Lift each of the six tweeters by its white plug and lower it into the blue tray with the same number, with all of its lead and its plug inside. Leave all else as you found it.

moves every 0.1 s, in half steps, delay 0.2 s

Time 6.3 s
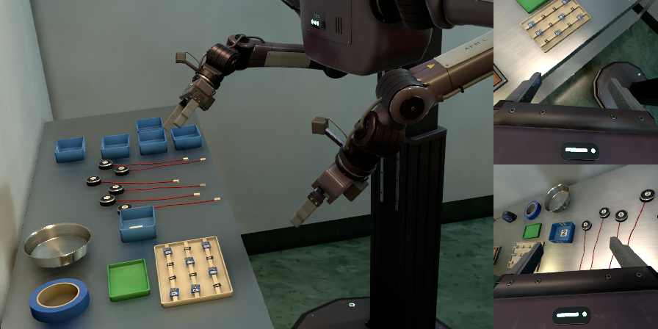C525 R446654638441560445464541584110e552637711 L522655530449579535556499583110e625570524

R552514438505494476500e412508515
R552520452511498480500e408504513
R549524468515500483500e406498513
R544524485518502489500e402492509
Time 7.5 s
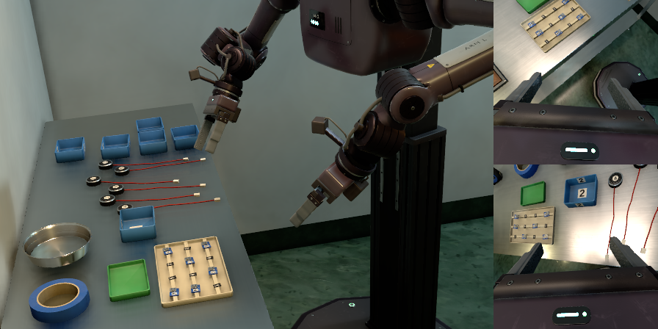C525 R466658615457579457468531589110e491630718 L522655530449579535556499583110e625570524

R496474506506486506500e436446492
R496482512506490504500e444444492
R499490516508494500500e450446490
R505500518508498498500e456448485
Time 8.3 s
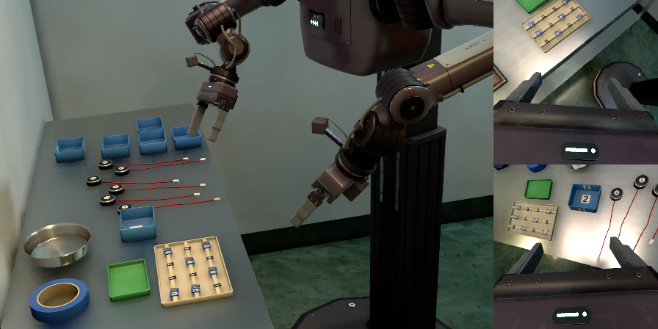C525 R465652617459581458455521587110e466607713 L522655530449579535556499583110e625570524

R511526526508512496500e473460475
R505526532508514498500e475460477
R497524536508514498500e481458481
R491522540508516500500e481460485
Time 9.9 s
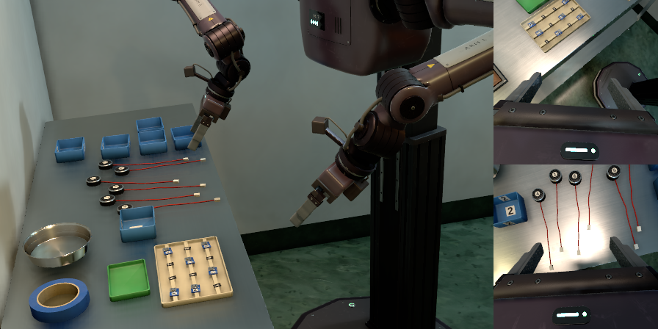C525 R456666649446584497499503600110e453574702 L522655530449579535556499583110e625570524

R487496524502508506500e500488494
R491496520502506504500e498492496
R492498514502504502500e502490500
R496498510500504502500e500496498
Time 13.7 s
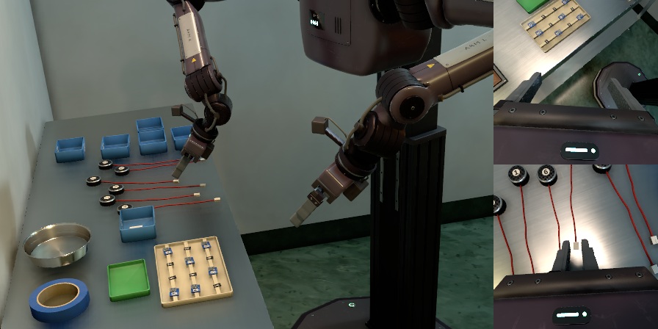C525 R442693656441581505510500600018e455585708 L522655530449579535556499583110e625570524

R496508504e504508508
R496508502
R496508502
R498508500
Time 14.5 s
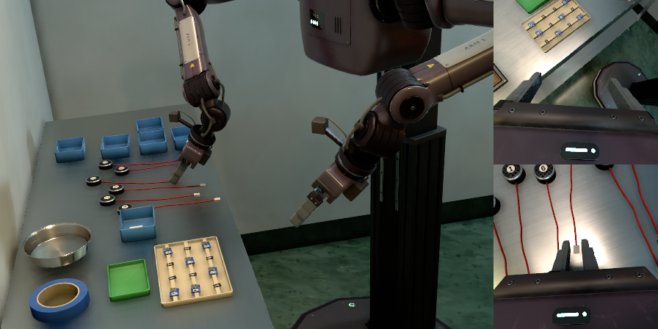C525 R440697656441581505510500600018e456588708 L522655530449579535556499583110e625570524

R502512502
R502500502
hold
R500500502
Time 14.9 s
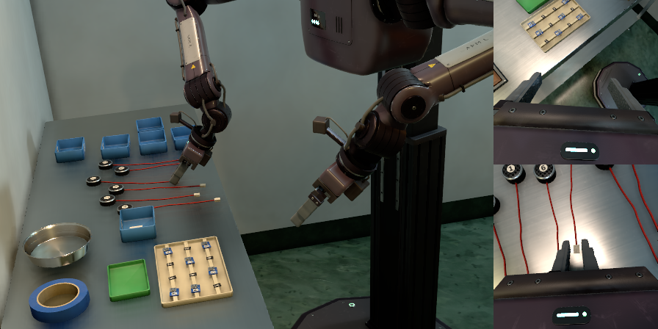C525 R440697656440580506510500600018e456588708 L522655530449579535556500583110e625570524

hold
hold
hold
R500500502500500500482
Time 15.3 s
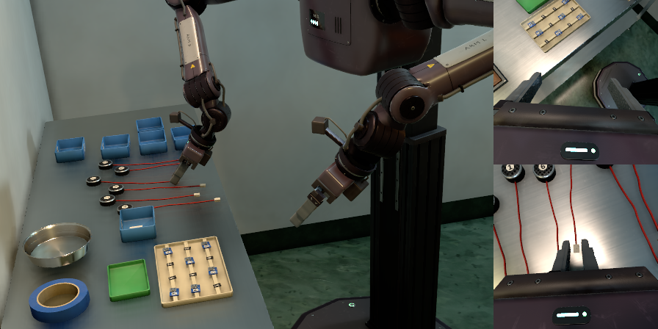C525 R440697656441581505509500600018e456588708 L522655530449579535556499583110e625570524

hold
hold
hold
hold
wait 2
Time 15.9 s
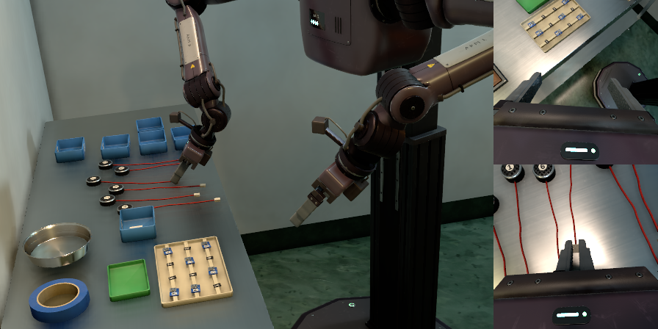C525 R440697656441581506509500600009e456588708 L522655530449579535556500583110e625570524

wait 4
R498500500
hold
R500500502
hold
R500496502
R496472504498502500500
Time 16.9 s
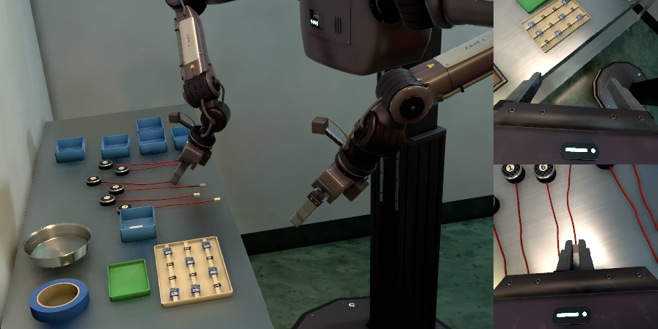C525 R440697656441581505509500600009e456588708 L522655530449579535556499583110e625570524

R488444506
R472416507500502500500
R454398507
R434394512502502500500
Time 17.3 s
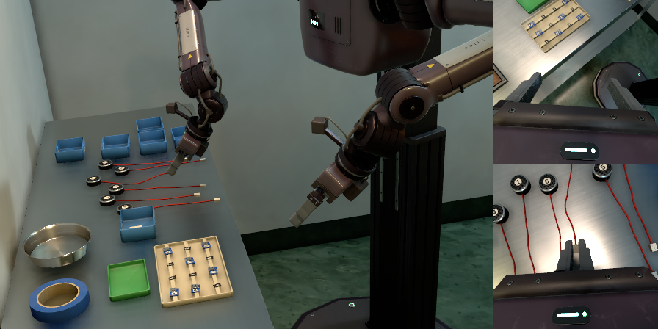C525 R438689657442581505510501599009e457585712 L522655530449579535556499583110e625570524

R418398515e513452534
R406408513500502500500
R398418513
R394430515500502500500
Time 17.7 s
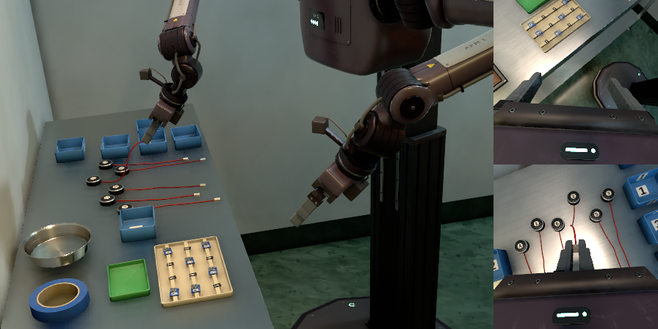C525 R422666659442581506511501599009e461576722 L522655530449579535556500583110e625570524

R392438515
R400444513
R412448511500502502500
R432450510
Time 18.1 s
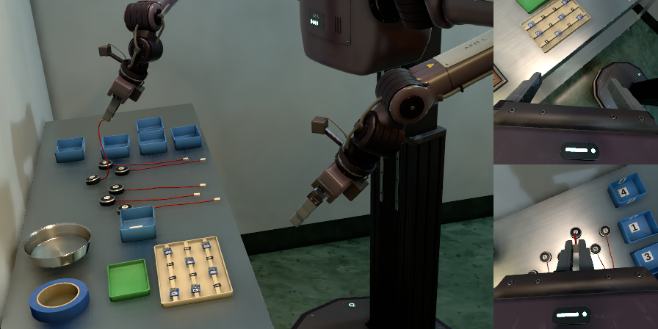C525 R401652662442581507513500599009e463571725 L522655530449579535556500583110e625570524

R452450508
R466448505
R476446503
R488444490502494500500e493476484
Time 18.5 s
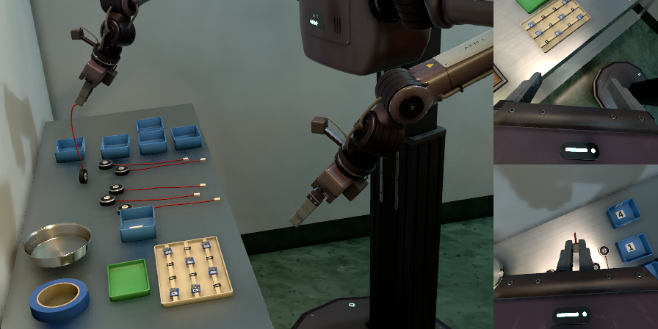C525 R384640664442581507513500599009e461568722 L522655530449579535556500583110e625570524

R497446474504490500500e491474478
R513452462506482500500
R529462453508474500500
R546474440510464502500
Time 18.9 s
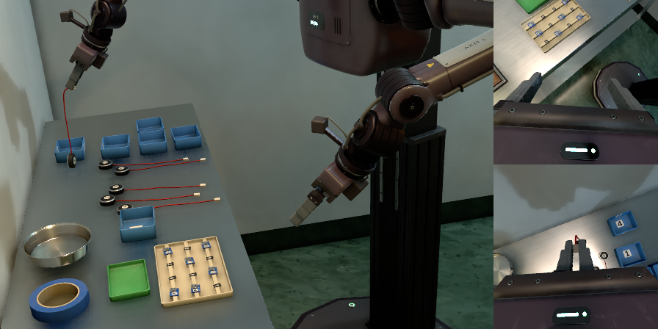C525 R382628660442581506508499600009e460564720 L522655530449579535556500583110e625570524

R560482430512458502500
R569490416514454502500
R575496404516450501500
R575500398516448501500e483484455
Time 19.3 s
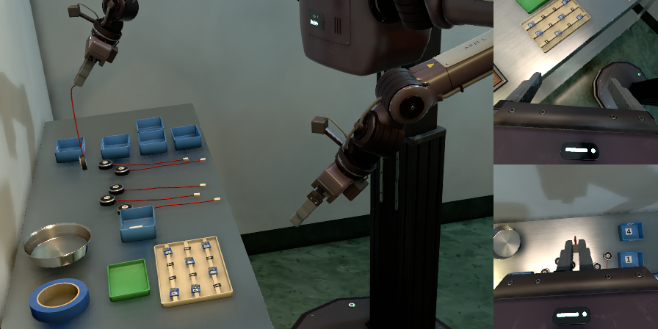C525 R392623646441580496479490597009e460562718 L522655530449579535556500583110e625570524

R573500396516446503500e482482449
R569498398516444503500e484486448
R565498402514446506500e486486444
R557498412512450506500
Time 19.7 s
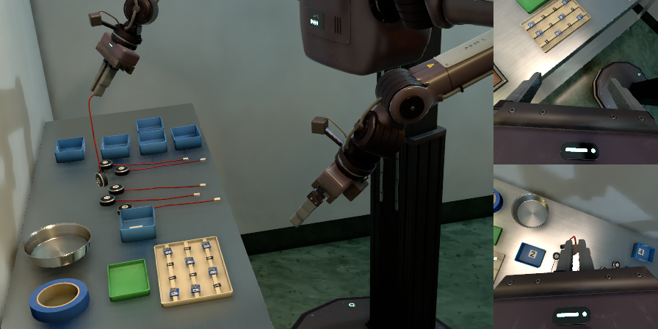C525 R408623622444581483443477579009e456559709 L522655530449579535556499583110e625570524

R553498420512452506500
R546502432512456506500
R538506445510462506500
R529512457506470506500
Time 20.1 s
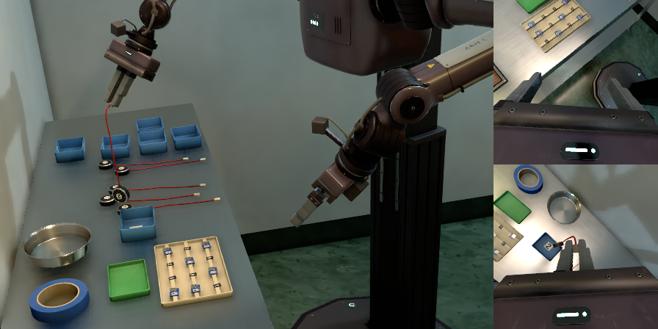C525 R420623602449581471419467549009e453556697 L522655530449579535556499583110e625570524

R521518467504478504500
R517524479502486502500
R512522488
R506512496
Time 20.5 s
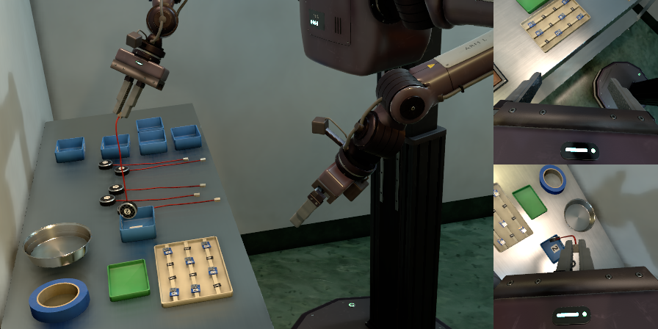C525 R426627593453581465412462529009e452557690 L522655530449579535556499583110e625570524

hold
R502500504
hold
R502498504500498500500
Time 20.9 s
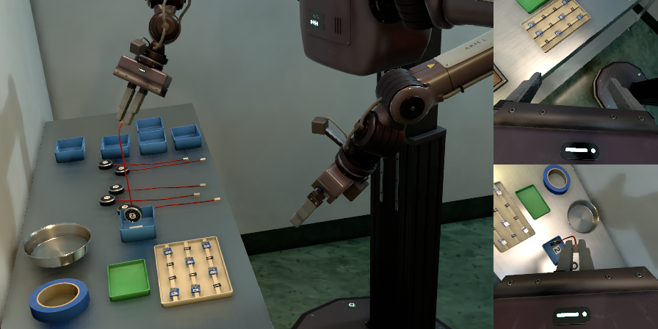C525 R427629591453581464412462528009e452558689 L522655530449579535556499583110e625570524

hold
hold
hold
hold
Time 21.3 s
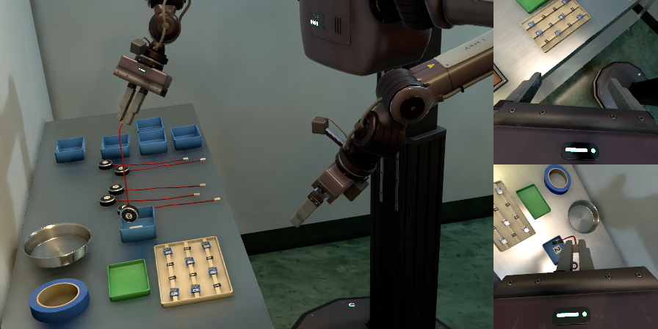C525 R427630591454581464412462527009e452558689 L522655530449579535556499583110e625570524

hold
hold
R502526500
R500552498500498502500
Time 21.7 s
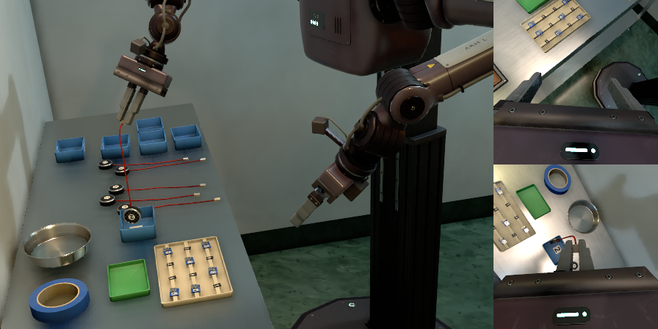C525 R427629591454581464412462527009e452558689 L522655530449579535556499583110e625570524

R492554502494492508500
R482538513490488512500
R474532555494490510500e508514570
R471532595
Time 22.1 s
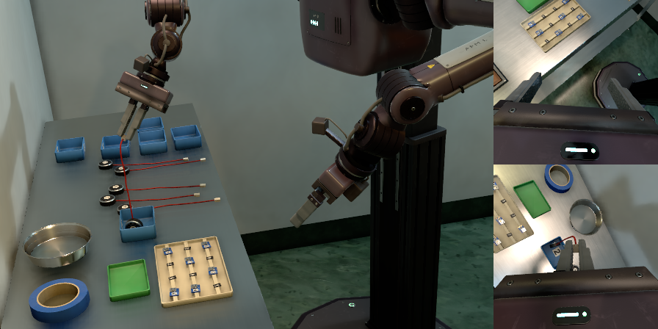C525 R426638591453579462412460525009e451562689 L522655530449579535556499583110e625570524

R474542615502508498500
R478556619502524494500
R486570615498542490500
R493582608494554488500
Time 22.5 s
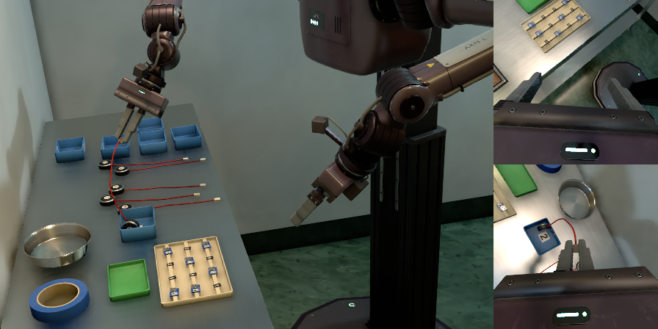C525 R420648611450577461414457527009e454566708 L522655530449579535556500583110e625570524

R503584594492556490500
R512578574492552488500
R535550525493542484500e485516464
R557520474493534482500
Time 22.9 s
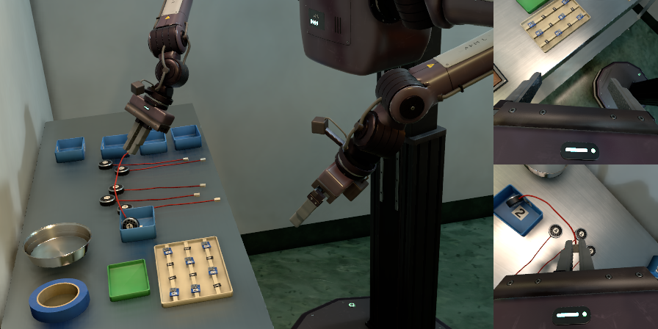C525 R419666633445580478428467560009e459574718 L522655530449579535556499583110e625570524

R576502442489534482500
R588496429481536485500
R584490425474540491500
R572490424466544495500e487524412
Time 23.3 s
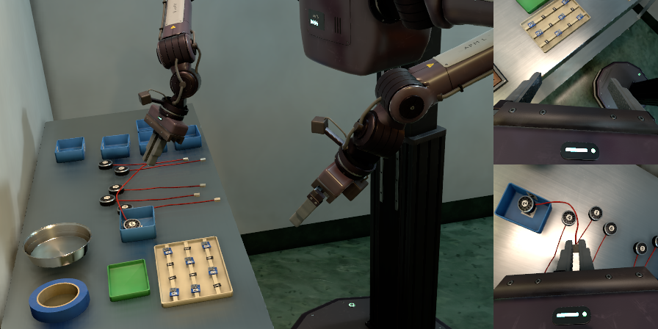C525 R432671627451586486444481581009e454578707 L522655530449579535556499583110e625570524

R547494420462554495500e495532408
R525498419458562495500e503538410
R509504422458564495500
R500510426460564495500
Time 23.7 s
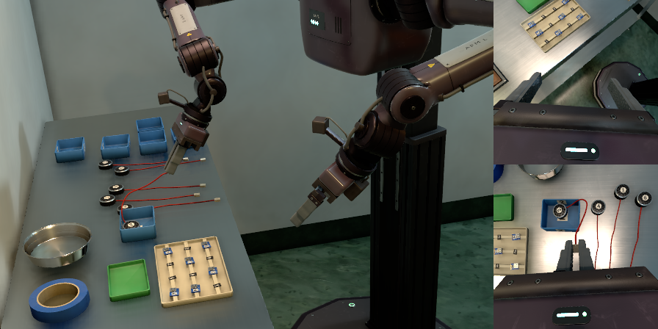C525 R445669609448584482478507597009e451584688 L522655530449579535556500583110e625570524

R496516434464560491500
R494520440466554491500
R494524442468550489500
R494526444468546487500
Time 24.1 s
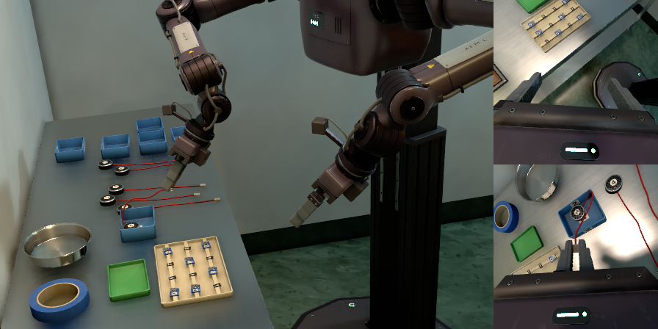C525 R445672592444581484525534591009e454593671 L522655530449579535556499583110e625570524

R490524446468544485500
R484520450466546485500
R473514463461548483500
R459508477457550483500
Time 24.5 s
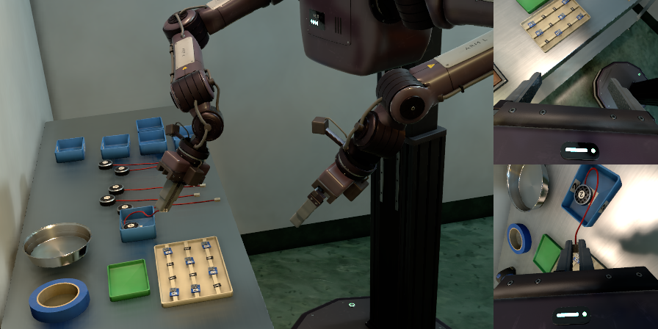C525 R442678580447583484558549565009e459600662 L522655530449579535556499583110e625570524

R442502492458552485500
R430496502460552485500e495506526
R422492511464552485500
R422488515470554485500
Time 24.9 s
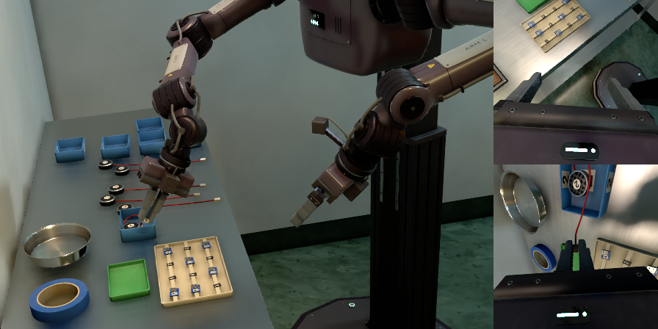C525 R432680575449584479582554520009e460605665 L522655530449579535556500583110e625570524

R431486518473556485500
R441484520474558487500
R461486525474558489500
R479490531472556489500
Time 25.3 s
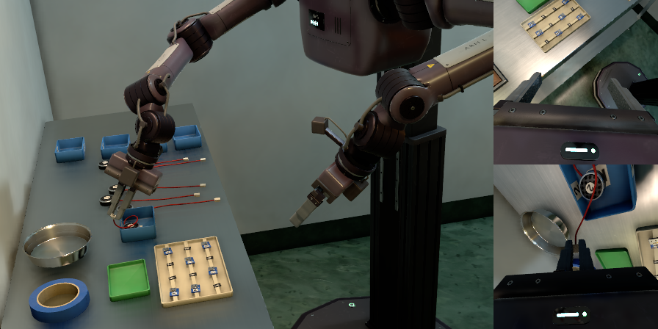C525 R416678578451585481585543472009e460607668 L522655530449579535556499583110e625570524

R497494536470552489500
R511500540468546489500e507524546
R525514545466544485500
R536530547463546481500
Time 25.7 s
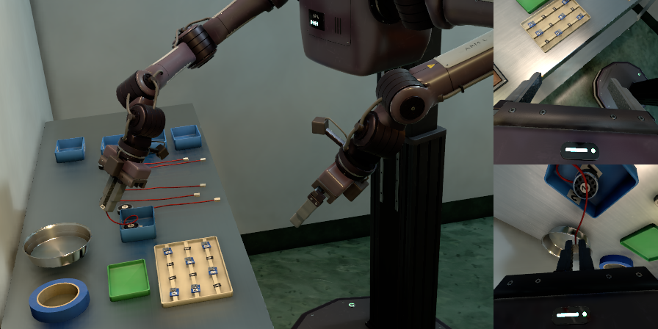C525 R412677584451585483568525431009e462612673 L522655530449579535556499583110e625570524

R539546541465552477500
R539554533471556473500
R535552531483556471500
R529544529493554470500
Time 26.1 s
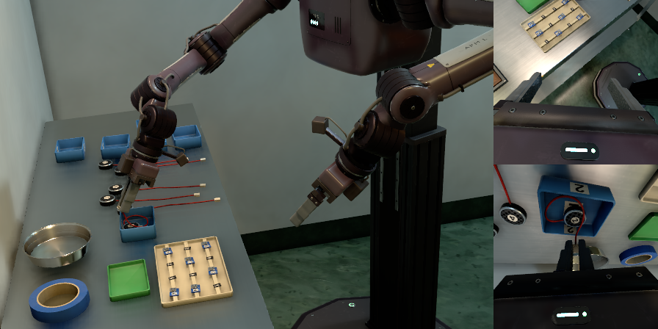C525 R420685593456587478538495407009e467620686 L522655530449579535556500583110e625570524

R521528523497552478500
R513514520498548486500e521518473
R506504514498530492500
R502498506
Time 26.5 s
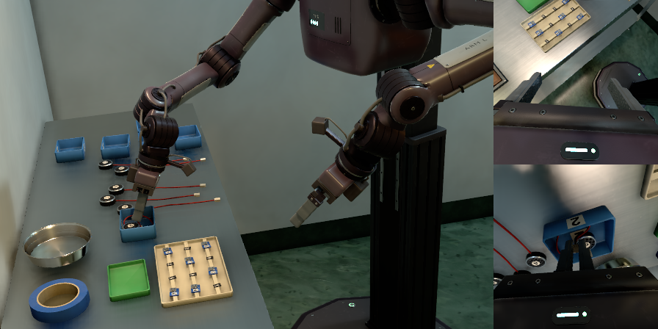C525 R425693598466593488495485401009e475629683 L522655530449579535556499583110e625570524

hold
hold
hold
hold
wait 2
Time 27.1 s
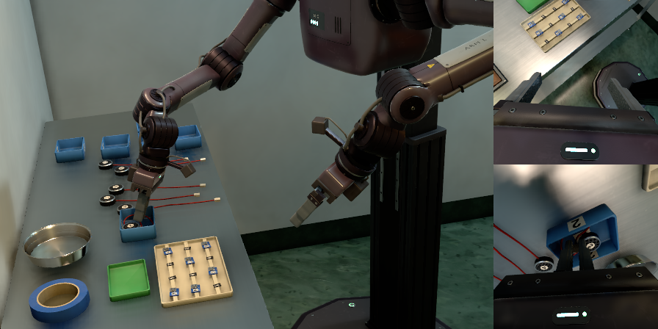C525 R426693599467594490487485402009e477630681 L522655530449579535556499583110e625570524

hold
R500496502498500500510
R500496502498500500509
R502498504500500500500
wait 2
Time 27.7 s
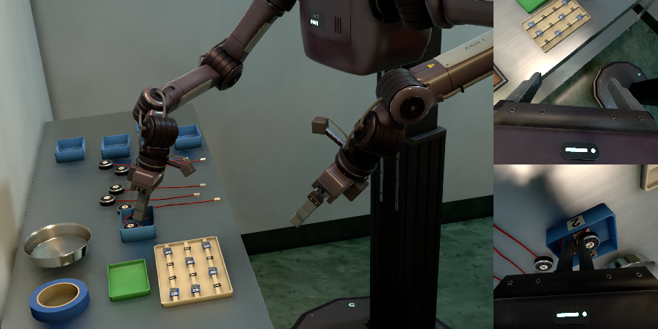C525 R426693599467594489487484402013e477630682 L522655530449579535556499583110e625570524

hold
hold
hold
R500482502
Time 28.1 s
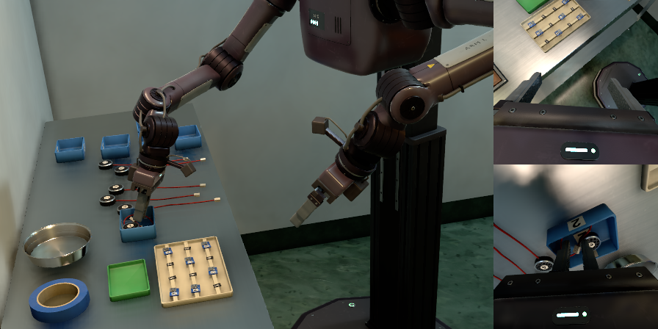C525 R426693599467594490487485402018e477630682 L522655530449579535556499583110e625570524

R500464502500498502500
R500450502506482506500
R500444502512464510500
R502434502519446517500
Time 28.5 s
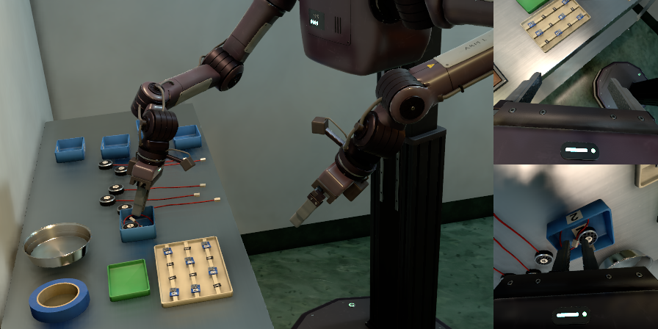C525 R426688599466594489489485402018e477630681 L522655530449579535556499583110e625570524

R504432504523434521500e470472503
R508450506521446517500
R512468506516462511500
R514476506514470510500
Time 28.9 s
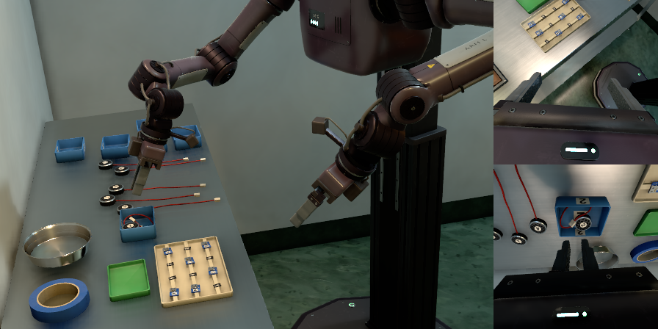C525 R426674599459590487532501405018e473627681 L522655530449579535556499583110e625570524

R514474502512472510500e482484501
R518474501512468512500e450444512
R528476507519460515500e430410516
R540482515525452517500e438406510
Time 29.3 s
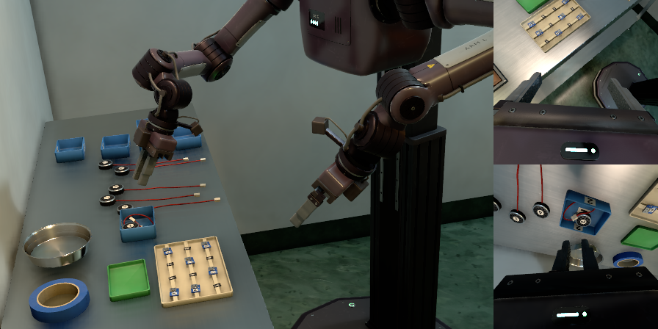C525 R429668599455588486553514416018e470624682 L522655530449579535556499583110e625570524

R549486516527448517500e456420499
R552490514527450519500e466430489
R548496512525458517500e473438479
R540498511518470511500e481448475
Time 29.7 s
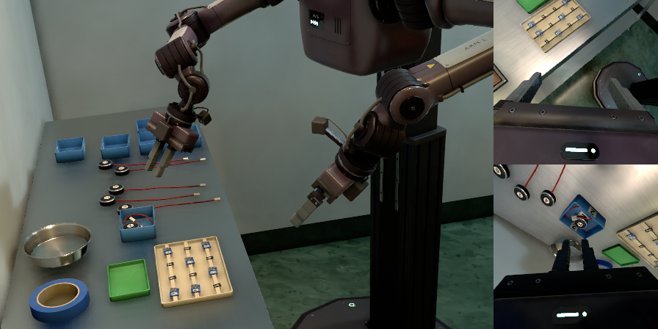C525 R438665602448584484576536445018e458605685 L522655530449579535556499583110e625570524

R526498507512482506500e487466480
R512500506506492502500e494484490
hold
hold
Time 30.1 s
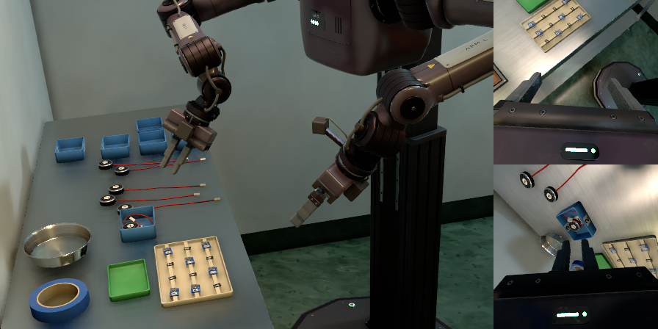C525 R446664603445582483581548467018e453594681 L522655530449579535556499583110e625570524

hold
R502496502 L502496502
R502486502e500488500 L502486502e496490498
R500472502e500474500 L500472502e496476496
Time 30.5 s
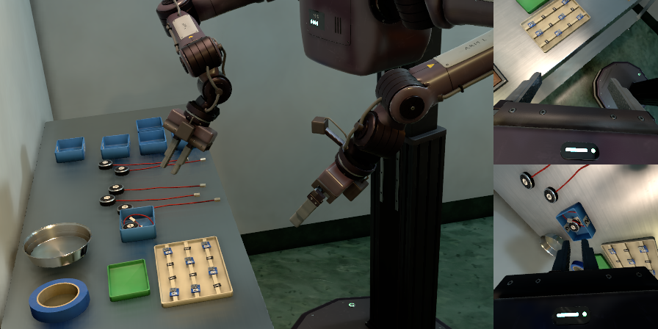C525 R446665603445582483581548467018e453593680 L522655530449579535556499583110e625570524

R500460502e500462500 L500460502e496464496
R502452504e500456498 L502452506e498460498
R502444502e498448498 L500444504e498456498
R502448502e498450498 L500448502e496456498
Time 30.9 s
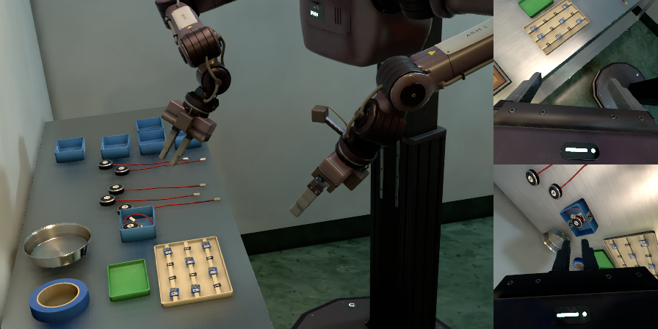C525 R446658603445582483581548467018e453588680 L522648530449579535556499583110e625565524

R502454504e498452498 L500452502e496456496
R502454504e498454498 L500454502e496458498
R500454502e500456500 L500454502e496458498
R500456502e500460500 L500456502e496458496
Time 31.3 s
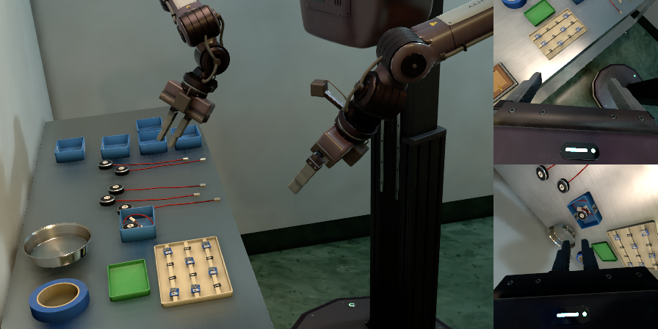C525 R446647603445582483581548467018e453577680 L522637530449579535556499583110e625555524

R500456504e500460500 L502456504e496458496
R502456504e500458500 L502454504e496458498
R502460504e502462502 L502460504e494458496
R502472502e502470502 L500472504e492464494
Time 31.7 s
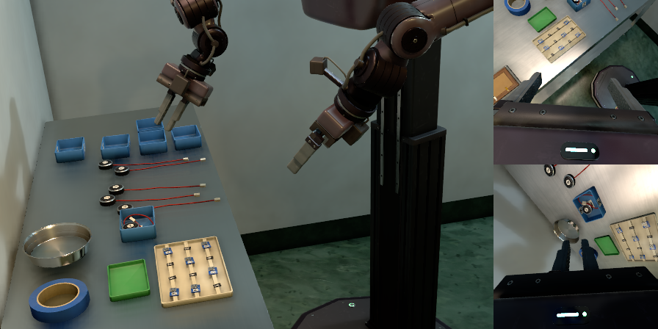C525 R446637603445582483581548467018e453567680 L522627530449579535556499583110e625545524

R500486502e500484500 L500486502
L500494502
hold
hold
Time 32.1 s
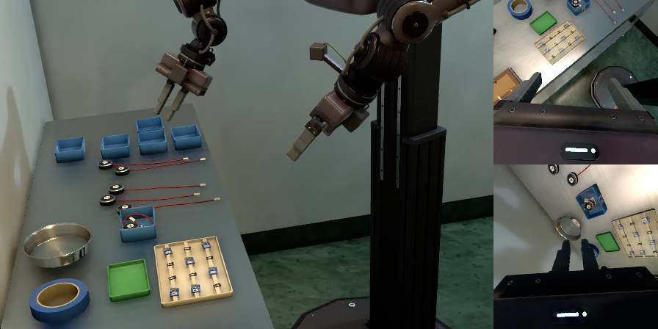C525 R446632603445582484581548467018e453561680 L522622530449579535556499583110e625537524

hold
B499499500
B495492502
B489481506
B483469509
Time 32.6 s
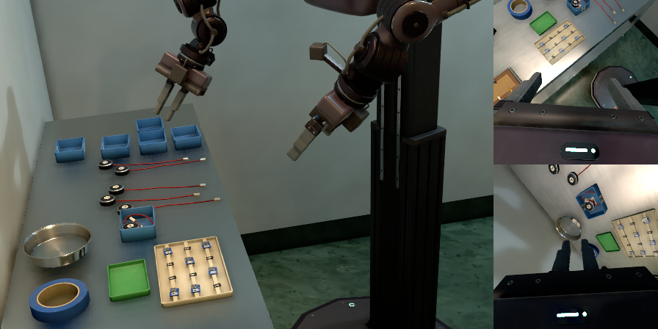C525 R446632603445582484581548467018e453561680 L522622530449579535556499583110e625538524

B477460512
B473453514
B471448515
B470447515
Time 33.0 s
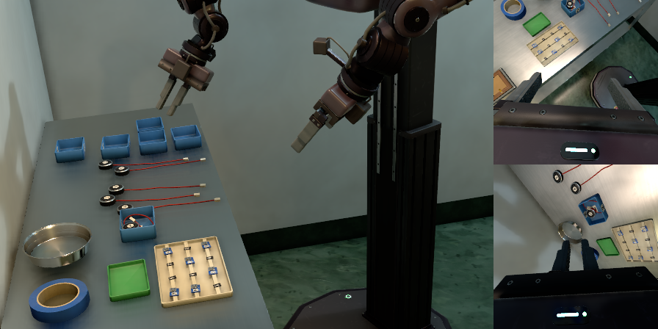C525 R446632613446582482582548469018e452561692 L524622542448579534554499584110e628537540

B471449515
B473453514
B477459512
B482468509
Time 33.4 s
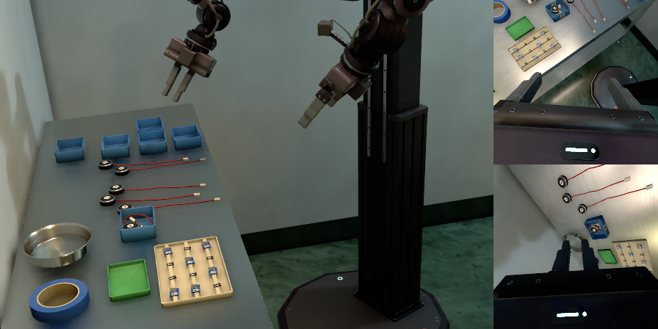C525 R447632636447582479584548473018e449561712 L528622568447579531550500587110e632538569

B488479506
B494490503
hold
hold
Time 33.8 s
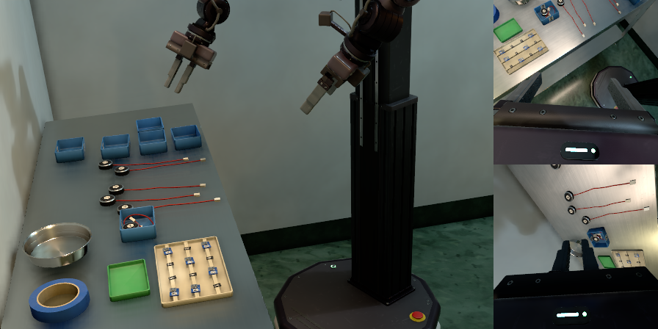C525 R447632649447582477584547475018e446561726 L530622585446579529547500588110e633538588

hold
hold
hold
hold
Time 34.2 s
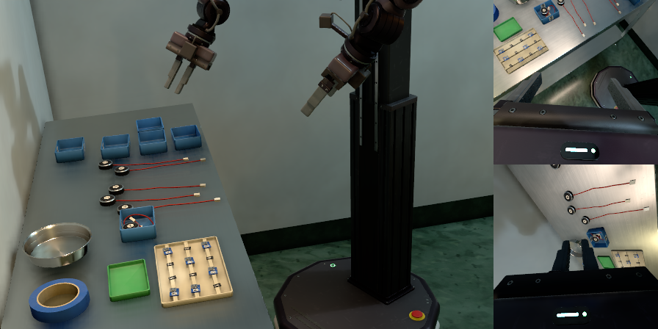C525 R447632648447582478584548476018e446561726 L530622583446579530547499588110e633538589

hold
hold
hold
R509514517508486505500e497494508
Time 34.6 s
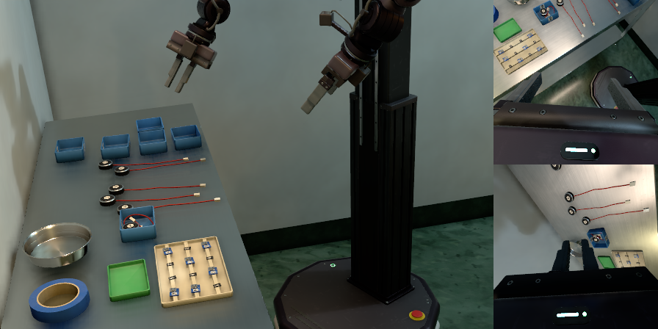C525 R447632649447582478584548475018e446561726 L530622584446579529547500588110e634537589

R518532535515468511500e494492524
R521540544523446518500e493492542
R523544546528430524500e490482551
R523546544528426528500e491464545
